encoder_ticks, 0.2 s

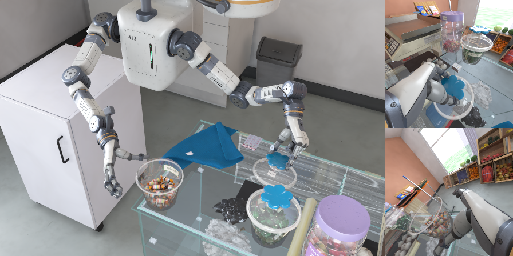R joints 67 -4 -81 58 -148 12 -67, 550 261 79, -3 95 -31, 100 4 1, 96, tips 15 -32 111, 21 124 112, 4 125 113, -13 126 108, -28 118 92. L joints -11 48 75 85 57 -85 20, 290 622 77, 50 -30 -82, -50 -87 1, 41, tips 15 -8 127, 16 -83 129, 6 -45 63, -10 -42 57, -22 -41 52. Torso joints 601. Camera 1173 754 910, -69 -34 -64, -45 89 1
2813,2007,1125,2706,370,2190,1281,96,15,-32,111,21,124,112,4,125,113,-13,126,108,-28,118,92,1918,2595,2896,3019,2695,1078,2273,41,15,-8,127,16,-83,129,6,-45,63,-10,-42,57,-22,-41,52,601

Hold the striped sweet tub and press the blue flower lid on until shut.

2898,1906,963,2547,528,2077,1291,96,15,-31,111,21,123,112,4,124,113,-13,124,111,-29,120,89,1931,2639,2881,3068,2692,1032,2350,26,18,-50,120,19,-42,120,6,-45,63,-10,-42,57,-22,-42,51,601
